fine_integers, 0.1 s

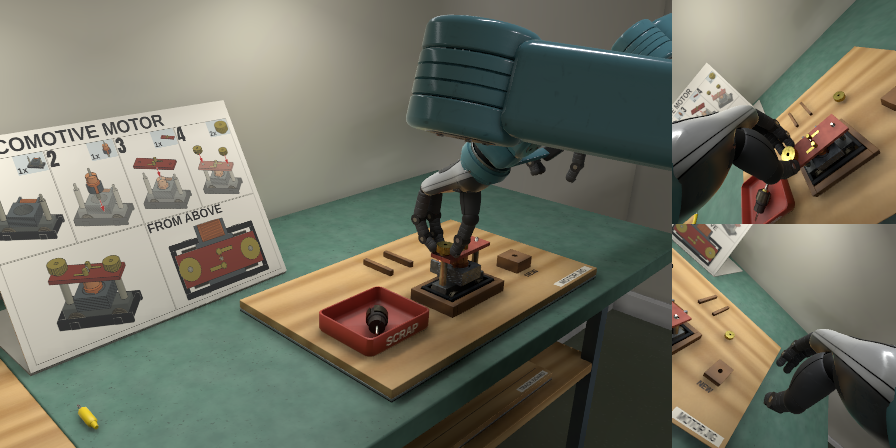R 467 -212 171, 0 0 -100, 99 -15 0, 42, tips 15 18 124, 24 76 126, 7 75 125. L 517 46 111, 0 0 -100, -99 13 0, 17, tips 15 -30 124, 24 -62 125, 6 -62 125. Base. Camera 114 822 472, 57 -74 -36, -79 -61 1
46718,-21195,17069,23824,20463,-32,4214,1470,1808,12439,2407,7563,12556,669,7482,12550,51749,4625,11115,-20685,23616,47,1691,1518,-3030,12383,2423,-6225,12487,645,-6216,12470,0,0,0

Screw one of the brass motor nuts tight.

46727,-21233,17031,23828,20458,-42,4197,1463,1819,12439,2409,7548,12556,672,7474,12554,51734,4485,11015,-14960,27594,38,202,1670,-4782,11854,2263,-5335,12207,624,-5497,12218,-7,-3,-1
